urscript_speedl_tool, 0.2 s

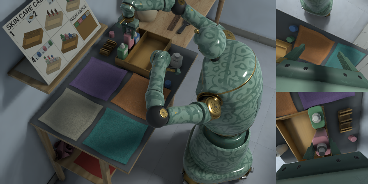R -43 1323 1430, -1 100 0, -88 -1 47, 43. L 110 1294 1018, 0 100 0, -31 0 -95, 110. Base. Camera 1481, 1 79 61, 100 -1 0

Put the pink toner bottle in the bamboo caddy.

speedl(in_tool([-0.002, 0.002, 0.024, 0.00, 0.00, 0.00]), a=5) # right
rq_move(169) # right
speedl(in_tool([0.000, 0.000, 0.000, 0.00, 0.00, 0.00]), a=5) # left
rq_move(0) # left
set_base([0.000, 0.000, 0.00])
